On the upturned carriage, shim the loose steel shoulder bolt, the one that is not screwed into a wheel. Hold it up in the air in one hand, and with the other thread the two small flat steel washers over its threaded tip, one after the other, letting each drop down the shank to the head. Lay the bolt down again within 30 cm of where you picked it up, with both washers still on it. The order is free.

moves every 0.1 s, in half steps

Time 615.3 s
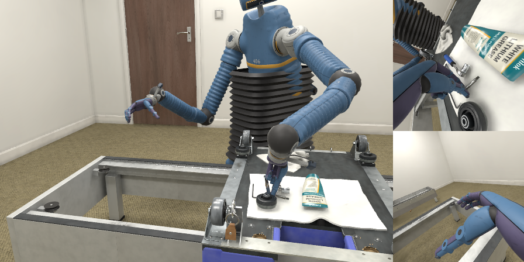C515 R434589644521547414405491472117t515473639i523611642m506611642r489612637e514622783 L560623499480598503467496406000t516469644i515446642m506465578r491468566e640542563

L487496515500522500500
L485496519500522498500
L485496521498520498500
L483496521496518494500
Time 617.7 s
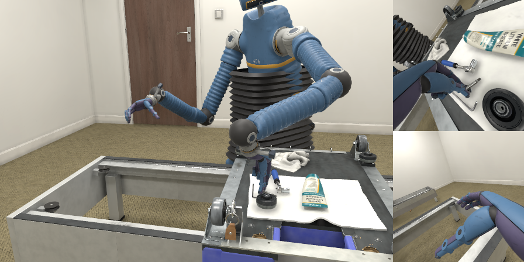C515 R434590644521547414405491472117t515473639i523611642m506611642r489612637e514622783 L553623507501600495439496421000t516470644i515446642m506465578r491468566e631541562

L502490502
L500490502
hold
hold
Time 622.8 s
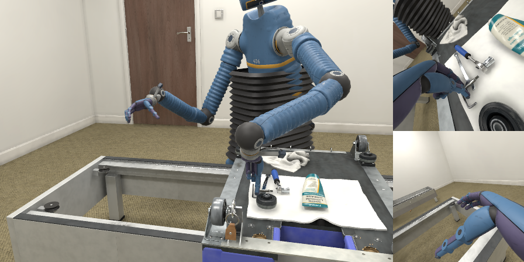C515 R434590644521547414405491472117t515473639i523611642m506611642r489612637e514622783 L549624509503600495478496403004t516472644i516442642m506466581r491469570e630544563

Lt497505500m501500500
Lt497505500
Lt498499500
Lt499495500i499504501
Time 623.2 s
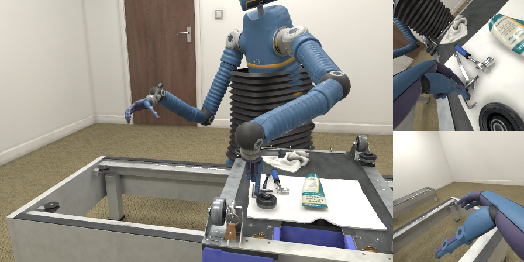C515 R434590644521547414405491472117t515473639i523611642m506611642r489612637e514622783 L549624509503600495478496403005t515474644i516442642m507466581r491469570e630544563

hold
Lt499495500i499505500
Lt499496499i500506499
Lt499501500i500507499
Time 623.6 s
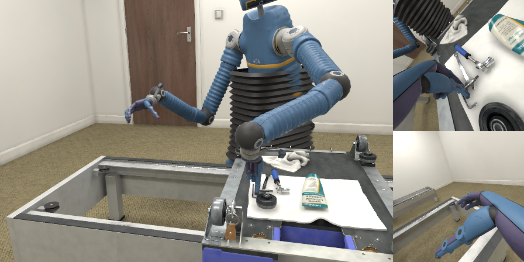C515 R434590644521547414405491472117t515473639i523611642m506611642r489612637e514622783 L549624509503600495478496403001t516471644i514446643m507466581r491469570e630544563

Lt499498500i501504499m500500499
Lt499495500i501506498m500500497r500499497
Lm500500496r500500496
Lm500500496r500500496
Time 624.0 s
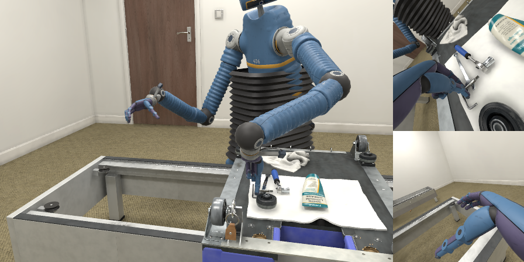C515 R434590644521547414405491472117t515473639i523611642m506611642r489612637e514622783 L549624509503600495478496403000t516472644i515447643m507465579r491468567e630544563

Lm500500496r500499497
hold
hold
L500494502t499489500i501510496m500500496r500500499
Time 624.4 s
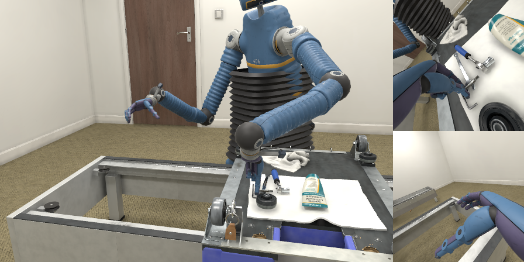C515 R434590644521547414405491472117t515473639i523611642m506611642r489612637e514622783 L549624509503600495478496403000t516472644i515447643m506465578r491467565e630544563

L500492502t500482499i502517493r500499498
L500490500t500476498i503522490r500499497
L500490502m500500496r500499497
L500488502t500477497i504522489r500499497
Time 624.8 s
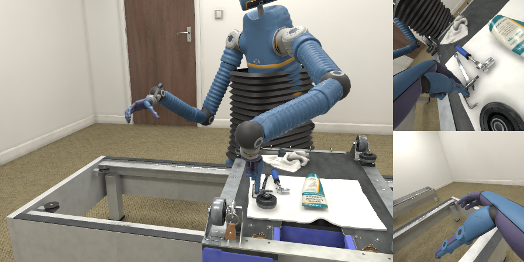C515 R434590644521547414405491472117t515473639i523611642m506611642r489612637e514622783 L548624509503600495478496403000t516469645i514448643m506465577r491466561e630544563

L502486502t500477497r500499497
L500486502r499499497
L500486502
hold
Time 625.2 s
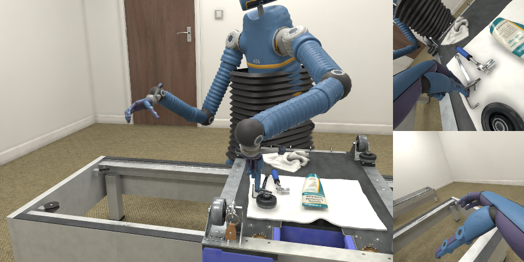C515 R434590644521547414405491472117t515473639i523611642m506611642r489612637e514622783 L549622509503600495478496403000t516469644i514448643m506465577r491465558e631543563

hold
hold
hold
Ri499500500m500492500r500498500
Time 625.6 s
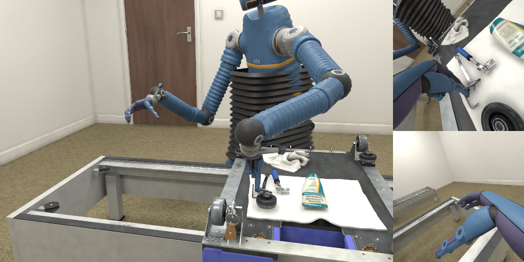C515 R434590644521547414405491472117t515473639i523611642m506611642r489611637e514622783 L549622509503600495478496403000t516469644i514448643m506465577r490465558e631543563

Ri496500500m499462493r499475500
Ri494500500m499435470r500439483
Ri493500500m500436445r501428452
Rm501462449r502449437
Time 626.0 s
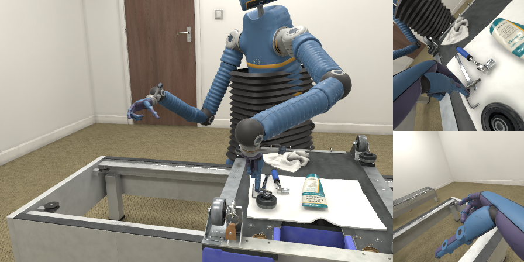C515 R434590644521547414405491472087t515473639i516611642m505539600r490540606e514622783 L549622509503600495478496403000t516469644i514448643m506465577r490465558e631543563

Ri498500500r502480452
Rm501498489
Rr501499494
R502496500t500502501i500498500 L500492502
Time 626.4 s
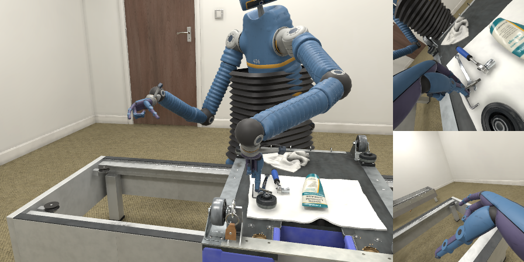C515 R434590644521547414405491472085t515473639i515611642m506534581r491531571e514622783 L549622509503600495478496403000t516469644i514448643m506465577r490465558e631543563

R508496496502498504500t500505502i500495500r500500499e486496505 L500482502
R516494491504494508500t500508502i500492500e473490516 L500468502
R523492489507492512500t500510502i500490500e461482524 L500452504500494498500
R529492484507490514500t500510501i500489500e465482518 L500444506502488496500
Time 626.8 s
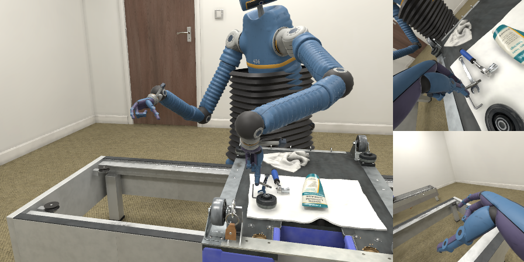C515 R438589642521552417407486467070t515483641i515601642m506534581r491531571e509620786 L548614509504600495481496402000t516469644i514448643m506465577r490465558e632541562

R535494480509488516500t500508502i500489500 L501450512504478494500
R539494478509486518500t500511500i500489500 L499464518504470494500
R541492476509486520500t500509500i500489500 L497472518504466492500
R539492478511486519500i500489500 L497474520504464492500
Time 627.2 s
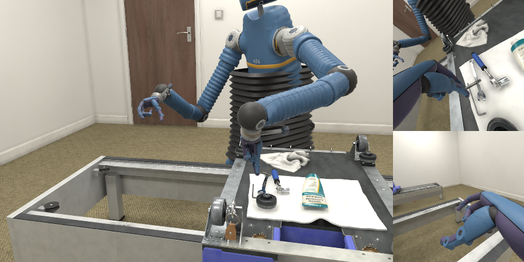C515 R446589636521561424413476457051t515495642i515586642m506534581r491531571e505618787 L548608512510599499503499400000t516469644i514448643m506465577r490465558e635539561

R539492478511486519500t500505500i500489500 L497476520504464492500
R539490476509484520500t500506499i500489500 L499476518504464492500
R541492476509484518500t500508499i500489500 L499476518504464492500
R541492476511486517500t500506501i500489500 L499476516506464492500
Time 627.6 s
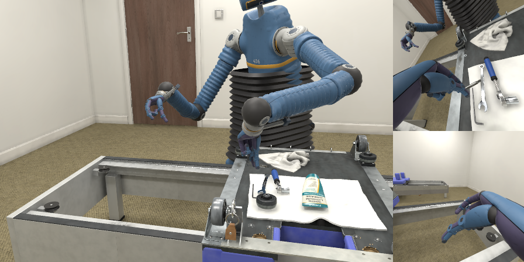C515 R454589631520570431422469445039t515500643i515572642m506534581r491531571e500615785 L548603516516599505530500405000t516469644i514448643m506465577r490465558e640538561

R541492476511486519500t500508501i500489500 L497478518508464492500
R541492476509486520500t500510501i500490500 L499480516507464490500
R539492478509486520500t499511501i500495500 L499480514507466490500
R541494478511486519500t499512501i500497500 L499478516507466490500
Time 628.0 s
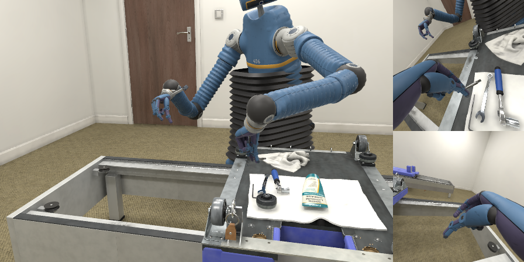C515 R463588626516578439433463435025t516509644i515562642m506535580r491531571e495612782 L548600520522596516554502416000t516469644i514448643m506465577r490465558e643537561

R541492476511486517500t499512501 L499478516509466489500
R543492476509486518500t499508500 L499478514509466489500
R541492478509486520500t499502500i500495498m500499498r500500498 L499480514509466489500t501481498i504519491m500500496r500499499
R541492478511486519500i500499500m500499500r500500499 L499480516509466489500
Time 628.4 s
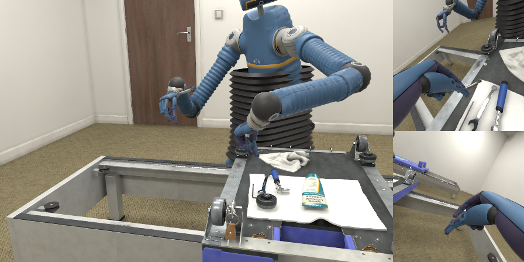C515 R471588621510584447446460426017t516516644i515559641m506536580r491531570e491608777 L548596524524593528574501432000t516469644i516448643m506465576r490464558e647536562

R541492476511486519500t499503500r500500501e476476471 L501480516512466491500t501488499i502513494
R541492476511486517500t499505500r500500501e478476469 L501482514514466491500t500491499i499511495m501500496
R541492476509486518500e482478467 L501482514514468493500
R543494476509486520500t499505500 L501484514516468493500t500490499m501500496
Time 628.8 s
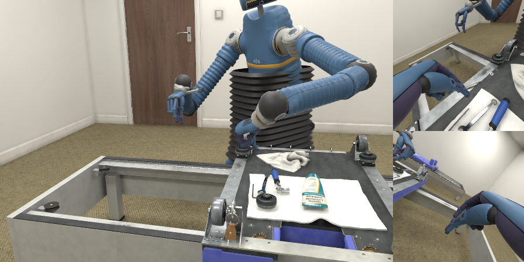C515 R480588615503589455460460418016t516518645i515561642m506536580r491531571e487603771 L548593527521588543588502453000t517470644i514447643m507465574r490464557e653534562

R543494478511486519500t499502500i500498499 L503484514518468495500m500500496
R543492478511486517500t499504500i500496498m500499497r500501497 L503484514518468495500e522492503
R543492476511486517500t499503500i499500500m500498500r500501500 L503484514518468495500
R545494473511486519500i500499500r501500500 L503484514518468495500
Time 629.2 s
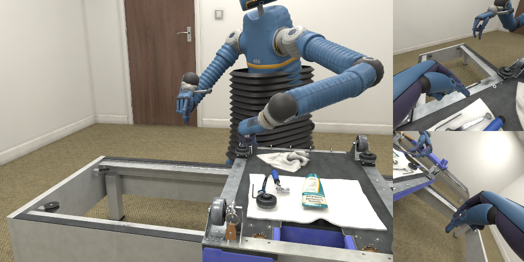C515 R488587610494593463474463411013t516520645i515559642m506536579r491532569e484599763 L548590531513580559597502476000t518469644i514447643m507465573r490464557e659532563

R552496471511488519500t499503500i500498500m501499498r500500499 L503484516518468497500m500500496
R560498469513490517500t498501500i500501500m500499501r500499501 L503486516520468497500
R566500466515494513500t499502500i500499500 L505488516520468499500t498489500i502513495
R566504464515498511500t498502500i499502501m500499501e518482431 L505492516520468499500m500500496
